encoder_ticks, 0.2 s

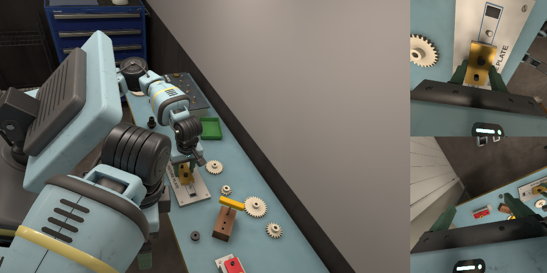R joints 4 138 69 105 -42 102 -120, 378 -210 309, 0 0 -100, 0 100 0, 110. L joints 138 34 -105 101 -78 82 -13, 516 150 31, 0 0 -100, -98 -21 0, 47. Torso joints 331. Base. Camera 390 -459 777, 22 71 -67, 98 -19 11
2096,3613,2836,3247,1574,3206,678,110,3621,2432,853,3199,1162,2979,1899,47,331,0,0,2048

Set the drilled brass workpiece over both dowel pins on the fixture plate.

2095,3614,2835,3247,1574,3205,678,110,3620,2432,853,3198,1162,2979,1898,60,332,0,0,2048
